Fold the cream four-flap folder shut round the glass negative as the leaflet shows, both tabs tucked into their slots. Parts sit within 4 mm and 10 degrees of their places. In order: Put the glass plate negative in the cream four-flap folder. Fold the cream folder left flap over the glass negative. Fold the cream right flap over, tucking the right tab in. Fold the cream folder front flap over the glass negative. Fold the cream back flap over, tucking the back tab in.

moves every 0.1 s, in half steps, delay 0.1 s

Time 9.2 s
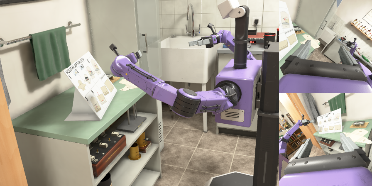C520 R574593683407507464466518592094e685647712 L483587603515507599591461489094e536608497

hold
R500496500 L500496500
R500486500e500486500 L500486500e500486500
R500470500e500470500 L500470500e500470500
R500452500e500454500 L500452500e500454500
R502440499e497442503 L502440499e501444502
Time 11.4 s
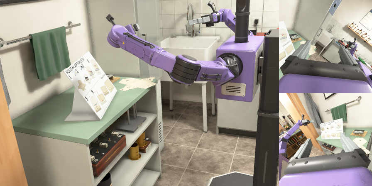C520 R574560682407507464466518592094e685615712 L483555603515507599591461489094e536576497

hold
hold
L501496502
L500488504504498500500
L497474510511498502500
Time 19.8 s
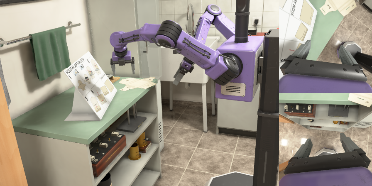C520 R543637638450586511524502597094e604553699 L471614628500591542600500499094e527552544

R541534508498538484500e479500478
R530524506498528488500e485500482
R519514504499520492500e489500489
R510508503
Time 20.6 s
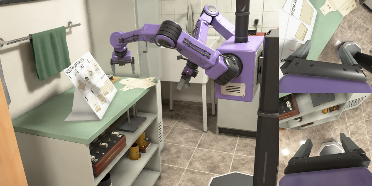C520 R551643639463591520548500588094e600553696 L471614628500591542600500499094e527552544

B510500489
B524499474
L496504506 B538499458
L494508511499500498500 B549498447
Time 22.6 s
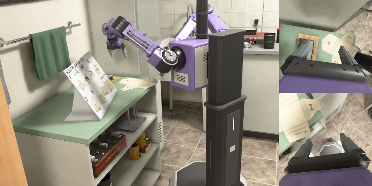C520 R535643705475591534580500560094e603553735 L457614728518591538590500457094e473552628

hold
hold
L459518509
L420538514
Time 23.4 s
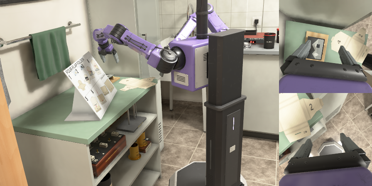C520 R534643705475591534580500560094e603553735 L438626731519591538590499457094e469566638

L442568510
L470536505
hold
hold
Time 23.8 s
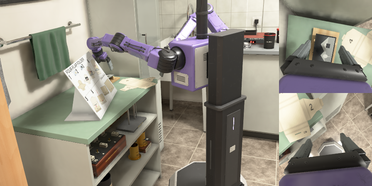C520 R534643705475591534580500560094e603553735 L430635733519591538590500457094e468575643

hold
hold
hold
L499524498
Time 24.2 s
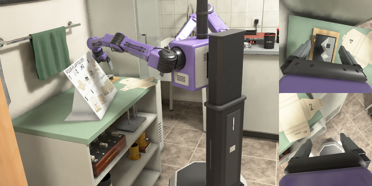C520 R534643705475591534580500560094e603553735 L430635733518591538590500457094e468575643

L500546496500502500500
L500558496
L499552496
L497540499
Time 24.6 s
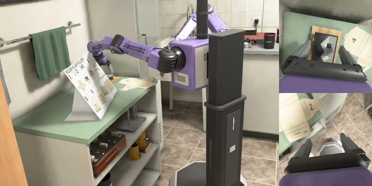C520 R534643705475591534580500560094e603553735 L430643732519591538590500456094e467579643

L499532498
L500518500
hold
hold
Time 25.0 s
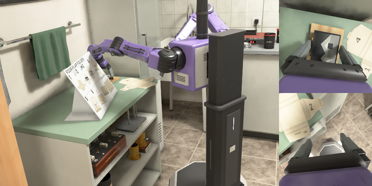C520 R535643705475591534580500560094e603553735 L430647732519591538590500456094e466581643

hold
L502500499500500500497
hold
L500500500500500500497
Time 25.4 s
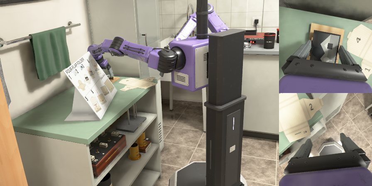C520 R535643705475591534580500560094e603553735 L430647732519591538590500456091e466581643

hold
L500500500500500500497
hold
L500494500
L500482500
L500460500
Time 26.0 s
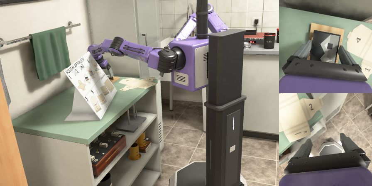C520 R534643705475591534580500560094e603553735 L430647732519591538590500456089e466580643

L502434499e511464500
L502432499e511464502
L502452499e507478502
hold
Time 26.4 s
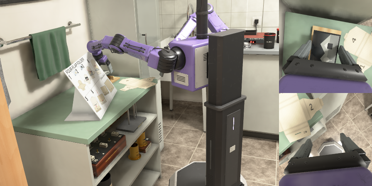C520 R535643705475591534580500560094e603553735 L430637732519590538590500456089e468575643

hold
L498500501
hold
L521492492
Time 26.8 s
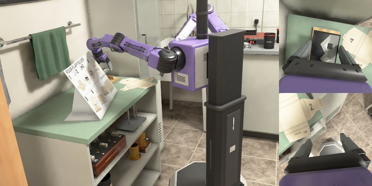C520 R534643705475591534580500560094e603553735 L430636732519591538590500456089e468575643

L558478478500504500500
L591468465500506500500
L614464456500508500500
L619470454500510500500e507428424
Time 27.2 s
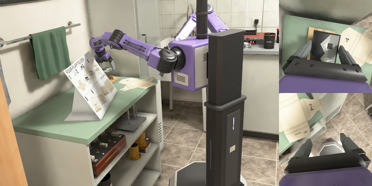C520 R534643705475591534580500560094e603553735 L440633728519591538589500454089e467565632

L622478455500512500500e513438433
L623490457497512499500e515448445
L623504457497514499500e514460454
L622520460499516498500e510472464
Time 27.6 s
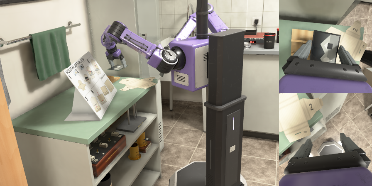C520 R535643705475591534580500560094e603553735 L460630721521591537586501449089e469555622

L618538461499518498500
L612554463499522498500
L606566464499528498500
L583558470499526498500
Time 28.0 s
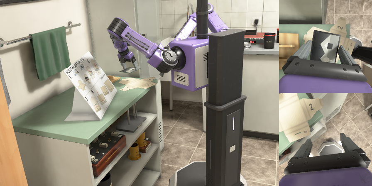C520 R535643704475591534580500560094e603553735 L480637714525591534580500440089e469553619

L550536481
hold
L506502498500502500500
hold
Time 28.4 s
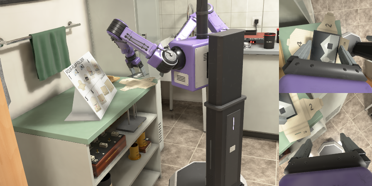C520 R535643705475591534580500560094e603553735 L489643711529591531574500432089e469554619

hold
L501498502
B500500502
R499500498 L503498503 B500500503
R497500497500498500500 L503500503500502500500 B500500505
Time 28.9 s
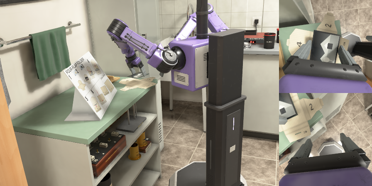C520 R534643704475591534580500560094e603553735 L489643711529591531574500433089e469554619

R494500496 L504500505 B500500507
R494500496 L505500507500502500500 B500500510
R494500496500498500500 L507500508500502500500 B500500511
R496500495 L511500511500504500500 B500500512
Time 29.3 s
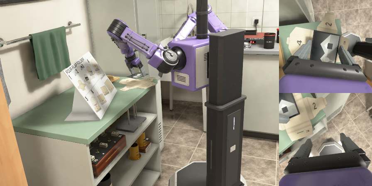C520 R531643702473591533578500563094e599553735 L488643710528591532575500434089e469555618

R497500497500498500500 L514500514500504500500 B500500513
R497500497500498500500 L516498520500506500500 B500500515
R497500497 L517498521500506500500 B500500516
R496500495500498500500 L518498523500506500500e508498527 B500500518
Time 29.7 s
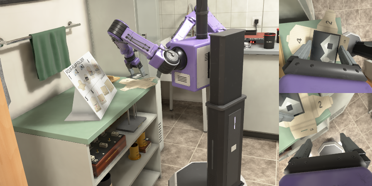C520 R528643699472591531574500567094e594553735 L487643708528591532575500434089e470555616

R496500495500498500500 L520500524500508500500 B500500519
L523500527500508500500 B501500520
R497498497500498500500 L524500529500508500500 B501500521
L526500533500508500500 B500500522
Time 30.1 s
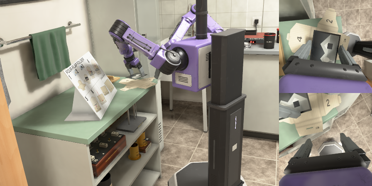C520 R523643695470591529569500572094e587553735 L486643707527591532576500435089e472555615

R497500497 L526498533502510499500 B500500523
L530498533502510499500 B500500523
R499500498 L531498535502512499500 B500500524
R497500499500498500500 L530500538500510500500 B500500525
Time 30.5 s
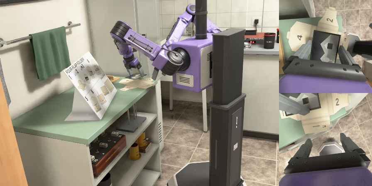C520 R518644690468591527564500577094e580553735 L485643706527591532577500436089e474557612

L530500540500512500500 B501500525
L531500542501512502500e513504544 B500500525
L533500541500512500500e515504544 B500500525
L533498541500512500500 B500500525
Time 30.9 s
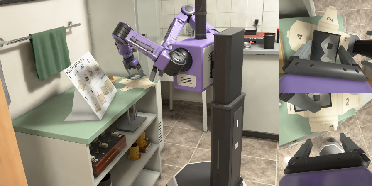C520 R513644684465591524557500582094e572553734 L485643706527591532577500436089e477558612

L535498542502512499500 B501500525
L534500543502512499500 B500500525
L533500541500512500500 B500500524
L533498541500512500500 B500500523
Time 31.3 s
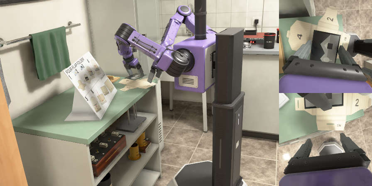C520 R510644678464591521550500586094e564553732 L485643706527591532577500436089e480560611

L533498541500510500500 B501500523
R501500502 L531500542500510500500 B500500522
R501500502500502500500 L530500538500510500500 B500500521
R503500503 L529500536501510502500 B500500520
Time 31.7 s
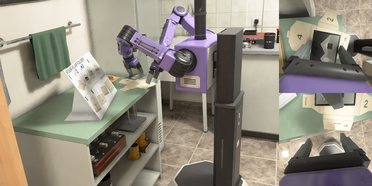C520 R507644674463591519546500589094e558553731 L485643706527591532577499436089e483563611

R503498503 L531498535503510501500 B501500519
L528500534502510499500e514506535 B500500518
R501500504 L526498533502510499500e513506534 B500500517
R501500504500502500500 L525498531500510500500 B500500515
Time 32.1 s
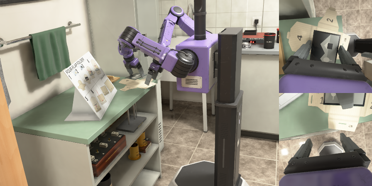C520 R505643670462591518541500591094e552553729 L486643707527591532577500436089e486564611

R504500505 L524498529500508500500 B500500513
R502500506 L522500528500508500500 B500500512
R504500505500502500500 L519500523500506500500 B500500511
L516500520501506502500 B500500509
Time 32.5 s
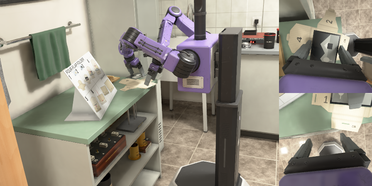C520 R504643668461591517539500592094e549553729 L487643708528591532576500435089e488566613

R503500503500502500500 L515500518 B500500507
R504500505 L513498517500504500500 B500500505
R503500507500502500500 L510498515500504500500 B500500504
R503500507 L509500512
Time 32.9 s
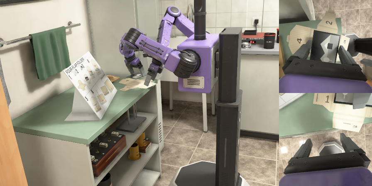C520 R504643668461591516538500592094e548553728 L488643709528591532575500434089e489567614

R502500506500502500500 L507500508500502500500
R502500506 L507500506500502500500
R501500504500502500500
hold
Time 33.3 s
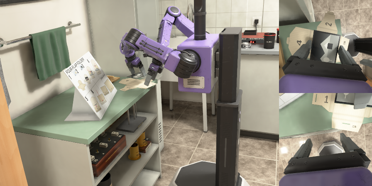C520 R504643668461591517539500592094e549553729 L489643710528591531574500433089e490567615

hold
hold
L502524499
L504550499
L504564499500502500500
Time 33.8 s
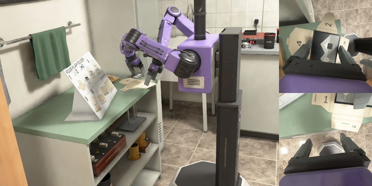C520 R504643669461591517540500592094e549553729 L489646710528591531574500433089e489569615

L502560499
L502546499
L502532499
L502518499
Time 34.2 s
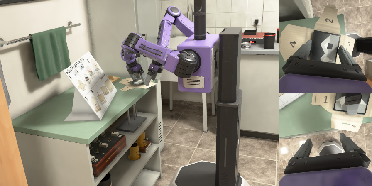C520 R504644669461591517540500592094e549553729 L489654710528591531573500432089e488574617

L500508500500500500504
hold
hold
hold
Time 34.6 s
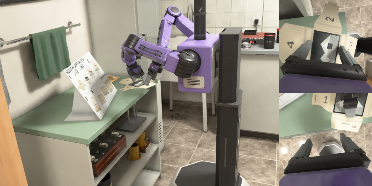C520 R504643669461591517540500592094e549553729 L489656710529591531573500432093e488574617

L500496500
L497474497
L489452489498500501500
L463454459487500511500e511452483
R501500504 L433476427476500522500e517446487
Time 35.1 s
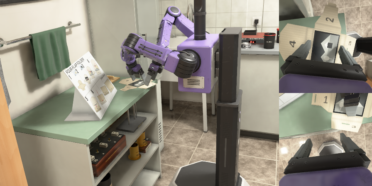C520 R504644669461591517540500592094e549553729 L488651709528591530574500432093e488570615

R499502524502500506500 L411498403468500529500
R496504546505500513500 L402508394465500531500
R494506562506500517500 L399512393463500531500
R494506569509502518500 L403510398465500531500
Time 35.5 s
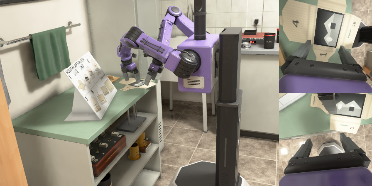C520 R504644673458589518540500592094e552553732 L473650693513598514574500432093e490563612

R495506571509502518500 L433506427474500523500
R497506565508502516500 L465502460
R498502546
R500500523502500506500
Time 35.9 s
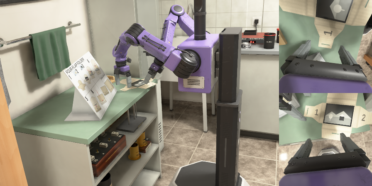C520 R503645685449583522540500592094e558552737 L463651682501600501574500432093e491561611

hold
hold
R500500500
hold
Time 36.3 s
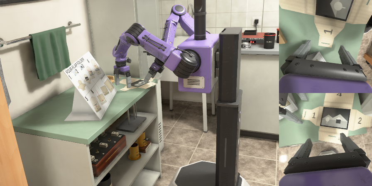C520 R503645687448582523540500592094e558552738 L463651682500600500574500432093e491561612

Le492508497
Le482518486
Le470530477
Le466536472
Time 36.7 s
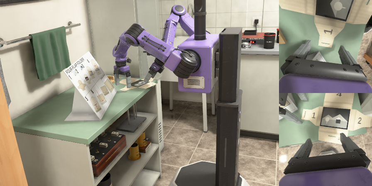C520 R503645687448582523540500592094e558552738 L463651682500600500574500432093e489563610

Le472532477
hold
hold
R500500500
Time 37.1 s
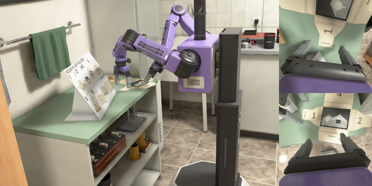C520 R503645687448582523540500592094e558552738 L463651682500600500574500432093e485567607

hold
hold
L500516500500500500496
L500530500
L500536500500500500496
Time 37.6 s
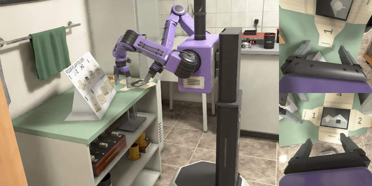C520 R503645687448582523540500592094e558552738 L463653682500600500574500432089e485568607

L500530500500500500496
L500520500500500500496
L500512500500500500496
L500504500501500502496
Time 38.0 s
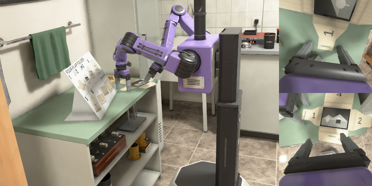C520 R503645687448582523540500592094e558552738 L463658682501600500574500432081e484570608

L500502500500500500496
L502502499500500500496
L500502500500500500496
L500502500500500500496
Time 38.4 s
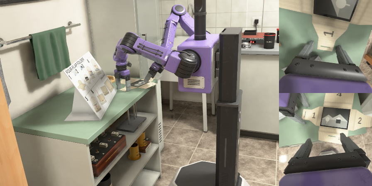C520 R503645687448582523540500592094e558552738 L463658682500600500574500432073e484570608

L500502500500500500496
hold
L500502500500500500496
hold
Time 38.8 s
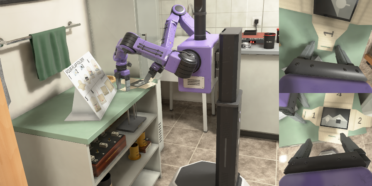C520 R503645687448582523540500592094e558552738 L463658682500600500574500432065e484570608

L500502500500500500496
hold
L500502500500500500496
hold
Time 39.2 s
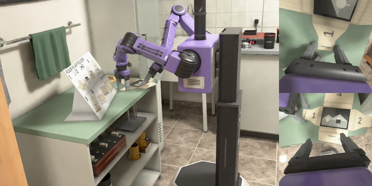C520 R503645687448582523540500592094e558552738 L463658682500600500574500432056e484570608

L500502500500500500496
hold
L500502500500500500496
hold
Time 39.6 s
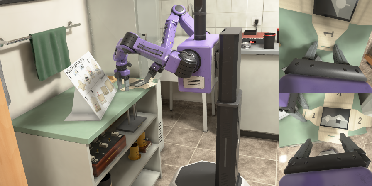C520 R503645687448582523540500592094e558552738 L463658682500600500574500432051e484570608

hold
hold
L500502500500500500496
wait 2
L503502490500496500500
L507502478500492500500
L510502460500484500500
L513502444500476500500
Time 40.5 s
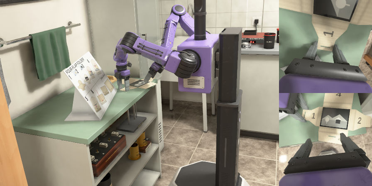C520 R503645687448582523540500592094e558552738 L464658679500600500577500436051e484569605

L515502432500472500500
L516502423500472500500
L515504421499474498496
L509504434499480498500
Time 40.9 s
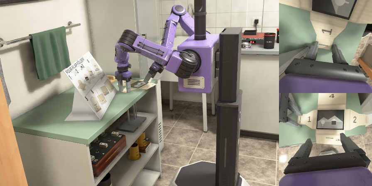C520 R503645687448582523540500592094e558552738 L466658669500600501585501447048e483564594

L506504459497488499496
L499500503500500500500
hold
hold
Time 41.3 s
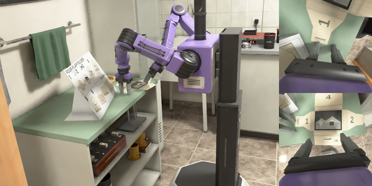C520 R503645687448582523540500592094e558552738 L467658663500600501588501452040e483563591

L500500504
hold
hold
L500496500
